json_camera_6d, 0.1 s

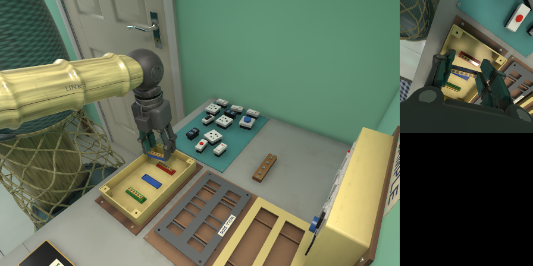R -112 39 670, 4 77 64, 92 22 -32, 53. Camera 1321, -4 -77 -64
{"arm": {"position": [-0.112, 0.039, 0.670], "rotation": [0.386, -0.605, 0.697, 0.922, 0.219, -0.321], "gripper": 0.053}}

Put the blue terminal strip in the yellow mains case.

{"arm": {"position": [-0.126, 0.072, 0.651], "rotation": [0.569, -0.537, 0.622, 0.821, 0.339, -0.459], "gripper": 0.043}}
